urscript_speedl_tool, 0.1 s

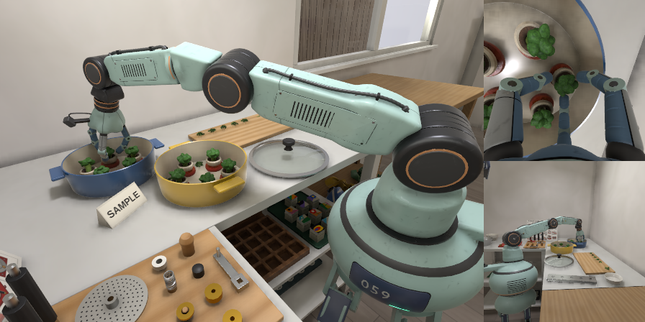R -419 338 707, -32 94 14, -12 -18 98, 44, tips 0 -30 145, 27 15 146, -26 14 146. Base. Camera 395, -2 48 88, 100 4 0

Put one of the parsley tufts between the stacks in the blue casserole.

speedl(in_tool([0.000, 0.000, 0.000, 0.00, 0.00, 0.00]), a=5)
rq_move(175)
set_thumb([0.000, 0.000, 0.000])
set_index([0.000, 0.000, 0.000])
set_middle([0.000, 0.000, 0.000])
set_base([0.000, 0.000, 0.00])
